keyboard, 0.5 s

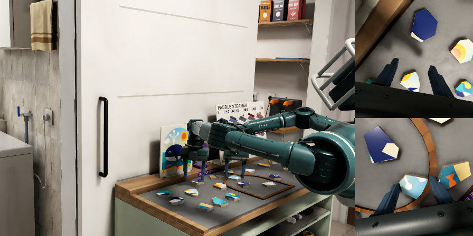R 277 487 1547, -1 100 1, -99 -1 10, 62. L 86 458 1418, 0 100 0, 97 0 -25, 62. Base. Camera 520, 1 15 99, 100 -4 0

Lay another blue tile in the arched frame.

R> d17 r23 s49 e5 z3
